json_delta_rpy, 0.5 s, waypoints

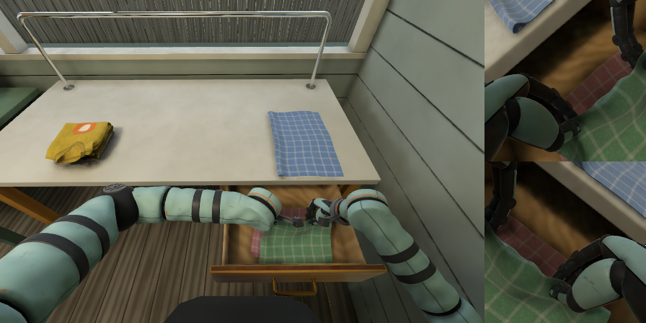R 380 -206 791, -23 23 -94, 97 5 -23, 0, tips 13 35 103, 19 47 104, 4 48 105. L 381 -99 791, -24 -22 -95, -97 11 22, 0, tips 15 -36 102, 18 -48 104, 3 -48 104. Base. Head 0 43. Camera 140 -1 1363, 64 0 -77, 0 -100 0

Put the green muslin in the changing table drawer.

{"right": {"position": {"x": 36.5, "y": -0.4, "z": -33.7}, "rotation": {"roll": 0.2, "pitch": -6.8, "yaw": -0.4}, "thumb": {"thumb_x": 1.2, "thumb_y": 13.8, "thumb_z": -6.2}, "index": {"index_x": -1.7, "index_y": -9.2, "index_z": -4.0}, "middle": {"middle_x": 0.2, "middle_y": -4.8, "middle_z": -2.2}}, "left": {"position": {"x": 36.4, "y": 0.4, "z": -33.7}, "rotation": {"roll": -0.5, "pitch": -6.3, "yaw": 0.4}, "thumb": {"thumb_x": 0.5, "thumb_y": -11.7, "thumb_z": -5.2}, "index": {"index_x": -1.4, "index_y": 8.8, "index_z": -3.2}, "middle": {"middle_x": 0.2, "middle_y": 3.1, "middle_z": -1.4}}, "base": {"forward": 0.0, "left": -0.5, "turn_left": 0.0}, "head": {"pan": -0.1, "tilt": 0.0}}
